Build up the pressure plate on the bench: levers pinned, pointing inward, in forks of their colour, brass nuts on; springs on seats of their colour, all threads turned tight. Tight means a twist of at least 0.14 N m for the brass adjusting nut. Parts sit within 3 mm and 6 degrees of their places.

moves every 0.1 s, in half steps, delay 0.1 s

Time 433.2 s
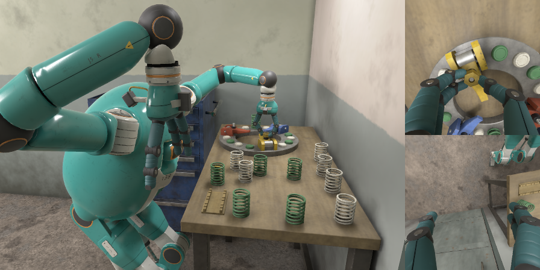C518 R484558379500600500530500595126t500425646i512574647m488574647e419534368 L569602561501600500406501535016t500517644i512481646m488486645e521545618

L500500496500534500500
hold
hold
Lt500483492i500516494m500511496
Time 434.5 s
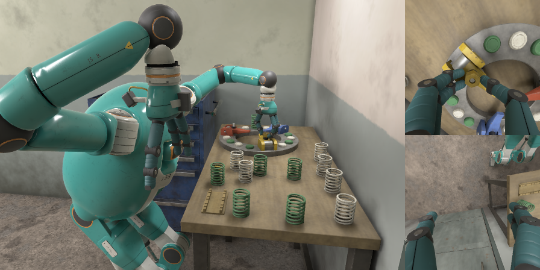C518 R484558378500600500530500595126t500425646i512574647m488574647e419534368 L569602560501600500428501569026t500522645i512477646m488481646e521545618

L500498500500428500500t500499500
L500498500500402500500t500501500m500498500
L500500500500388500500
L501500498498382499500m500498500
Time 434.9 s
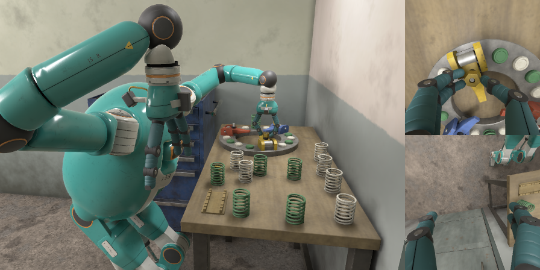C518 R484558378500600500530500595126t500425646i512574647m488574647e419534368 L569602560501600500404501529027t500523645i512477646m488480646e521544618

L501500498498380499500m500498500
L500500500500380500500t500501500i500499500
L500500500500380500500m500498500
L503500499498380499500t500501501m500498501
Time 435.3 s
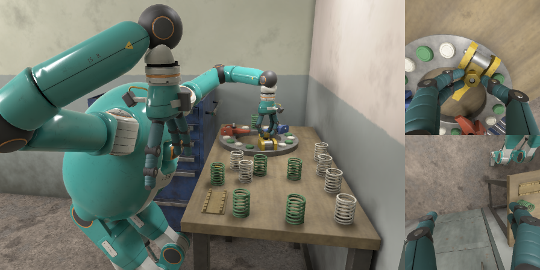C518 R484558378500600500530500595126t500425646i512574647m488574647e419534368 L569602560500600500423500436029t500524645i512477646m488478646e522545618

L503500499498380499500t500501501
L500500500500380500500
L500500500500380500500e501496498
L500500500500380500500
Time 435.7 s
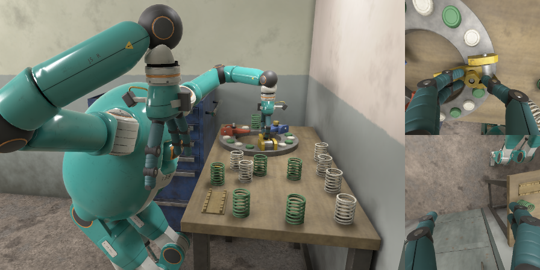C518 R484558378500600500530500595126t500425646i512574647m488574647e419534368 L569602560500600500502500400031t500525646i512477646m488476647e522545618

L502500501500380500500
L502502501500380500500
L502500501499380497500
L499498502499382497500
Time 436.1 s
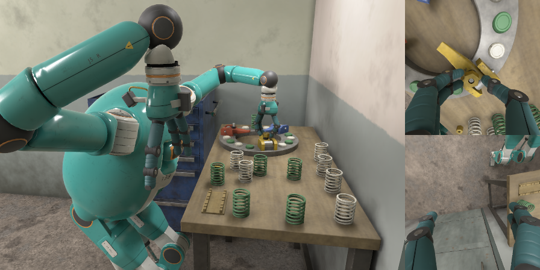C518 R484558378500600500530500595126t500425646i512574647m488574647e419534368 L570602560500600500579500439031t500525646i512477646m488476647e522545617

L499500502500382500500
L500502500499380502500
L500500500498380499500
L499500502498380499500
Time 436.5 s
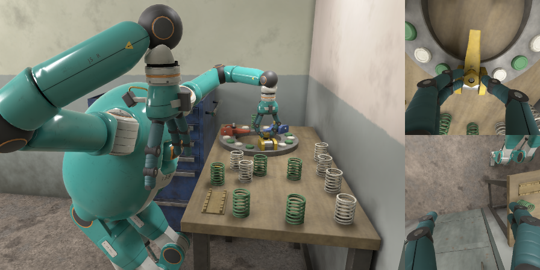C518 R484558378500600500530500595126t500425646i512574647m488574647e419534368 L570602560500600500599500512031t500525646i512477646m488476647e522545618

L499500502500382500500e498492499
L500500500500394500500
L500498500500412500500
L500500500500448500500
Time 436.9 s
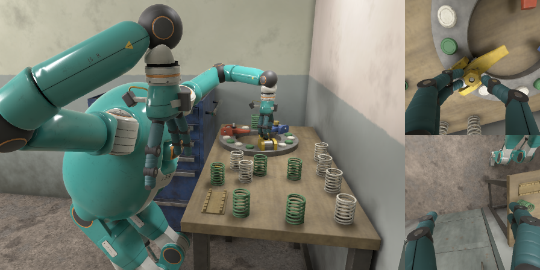C518 R484558378500600500530500595126t500425646i512574647m488574647e419534368 L570602560501600500549500587031t500525646i512477646m488476647e521544618

L500500500500480500500
hold
hold
Lt500495500i500503501m500505500
Lt500494500i500504501
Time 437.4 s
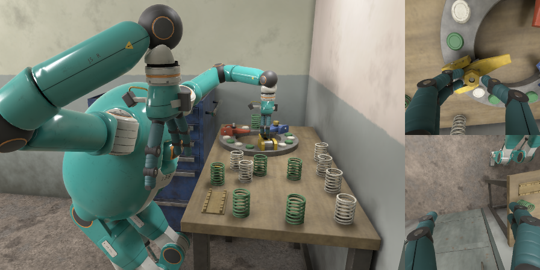C518 R484558378500600500530500595126t500425646i512574647m488574647e419534368 L570602560501600500534500594031t500525646i512477646m488476647e522544618

Lt500494500i500504500m500505500
Lt500498500m500502500
Lt500491497i500507498m500507498
Lt500482492i500515495m500514495
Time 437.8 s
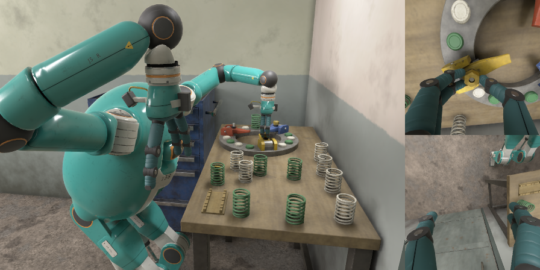C518 R484558378500600500530500595126t500425646i512574647m488574647e419534368 L570602560501600500535500594023t500520646i512479647m488480647e522544618

L500500500500506500500t500476488i500519492m500518492
L498500499500538500500t500479490i500518493m500515494
L498500499500572500500m500513495
L498500499500598500500
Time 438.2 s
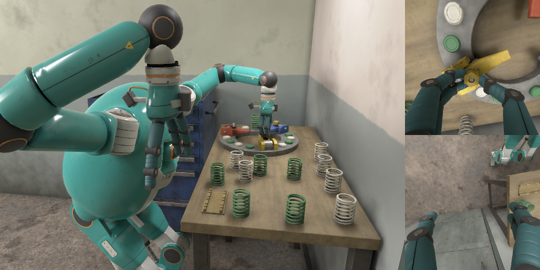C518 R484558378500600500530500595126t500425646i512574647m488574647e419534368 L570603560501600500552500585017t500517645i512481646m488484645e521544618

L500500500500612500500
L500500500502618501500
L500500500502620501500
L500500500502620501500
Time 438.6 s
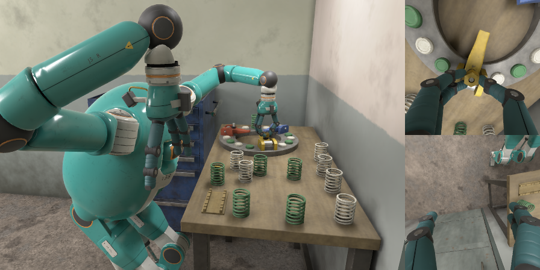C518 R484558378500600500530500595126t500425646i512574647m488574647e419534368 L570603560501600500595500530017t500517645i512481646m488484645e522544618

L500500500500620500500
L500500500500620500500
L500500500500620500500
L500500500500620500500e498494499
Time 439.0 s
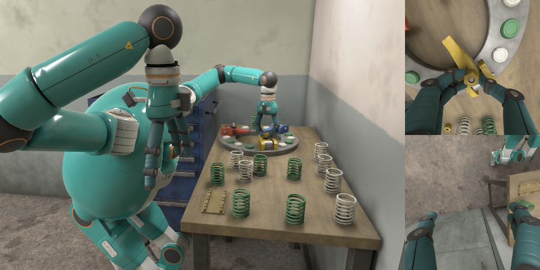C518 R484558378500600500530500595126t500425646i512574647m488574647e419534368 L569603560500600500577500436017t500517645i512481646m488484645e522545618

L499500502500620500500
L499500502501620498500
L500500500500620500500
L500500500502620501500
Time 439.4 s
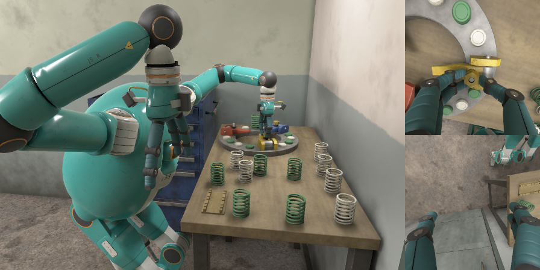C518 R484558378500600500530500595126t500425646i512574647m488574647e419534368 L569603560501600500498500400017t500517645i512481646m488484645e521544618

L500500500500620500500
L500500500500620500500
L500500500500620500500
L501500498502620501500i500519493m500513496
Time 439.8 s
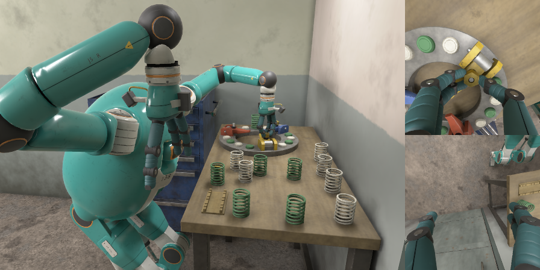C518 R484558379500600500530500595126t500425646i512574647m488574647e419534368 L569603560501600500421500439017t500517645i512481646m488484645e521545618

L501500498502620501500
L501500498500620500500
L501500498500618500500e498494499
L501500498500608500500
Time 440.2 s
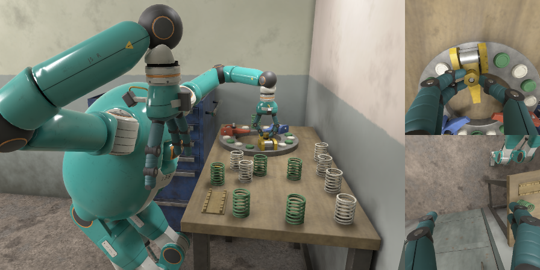C518 R484558379500600500530500595126t500425646i512574647m488574647e419534368 L569603561501600500403501523017t500517645i512481646m488484646e521545618

L501500498500590500500t500481492i500518494m500511496
L499500497499554502500
hold
Lt500482493i500517494m500510497
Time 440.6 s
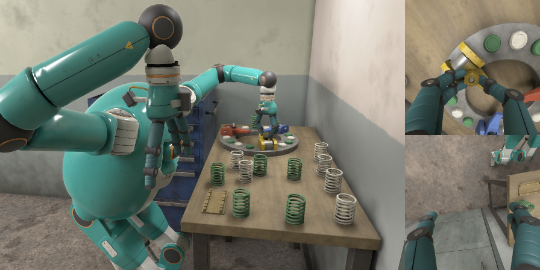C518 R484558379500600500530500595126t500425646i512574647m488574647e419534368 L569603561501600500428501570018t500517645i512481647m488484646e521544618

L499500497i500516494
Lt500487495i500512496m500507498
Lt500495498i500504499m500502499
Lt500501500i500499500m500499500
Lt500502500i500498500m500498500
Lt500503500i500497500m500497500
Lt500504500i500496500m500496500
Li500497500m500496500
hold
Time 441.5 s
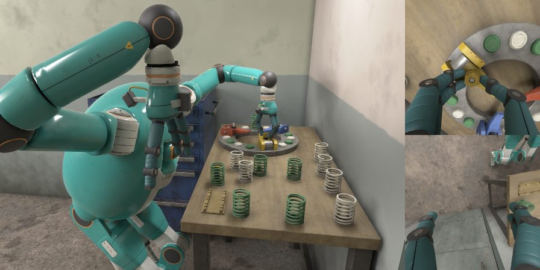C518 R484558378500600500530500595126t500425646i512574647m488574647e419534368 L569603560501600500428501570025t500521645i512478647m488481646e521544618

hold
Lt500501500m500498500
L500500500500496500500
L502498501500470500500t500501500
L504498501500438500500t500501500
